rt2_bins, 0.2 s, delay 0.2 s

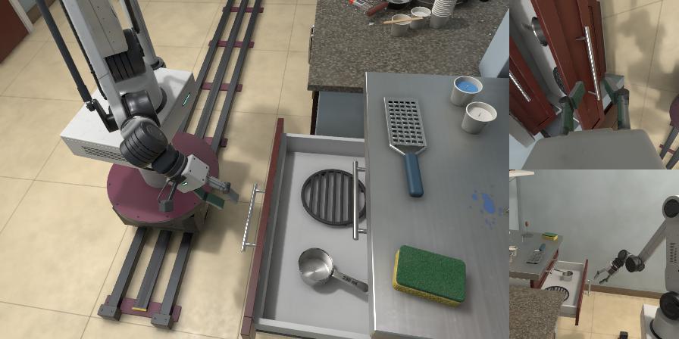R 453 -306 97, 61 8 -79, -78 -10 -61, 40. Base. Camera 699 -721 843, -22 56 -80, 96 28 -7

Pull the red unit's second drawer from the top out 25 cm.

0 127 128 129 128 128 128 55 128 128 128
